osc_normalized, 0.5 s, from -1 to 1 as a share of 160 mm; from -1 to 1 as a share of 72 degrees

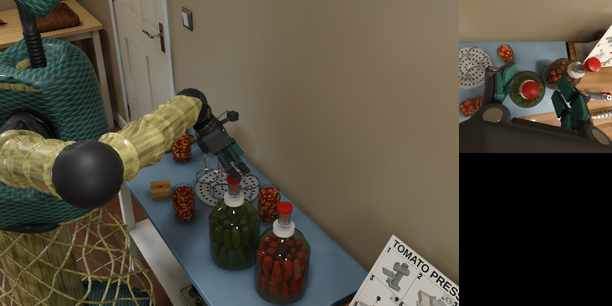R 598 0 1111, 48 20 -85, 38 -92 0, 78. Camera 837 -1118 1911, -19 81 -56, 98 22 -2

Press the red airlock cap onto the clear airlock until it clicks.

[-0.004, 0.000, 0.487, 0.000, 0.000, 0.000, -0.42]
